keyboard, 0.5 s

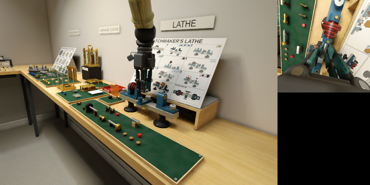R 27 181 687, 1 100 -1, 73 0 69, 21. Base. Camera 305, 1 29 96, 100 -3 0

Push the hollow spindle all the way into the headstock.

> z15
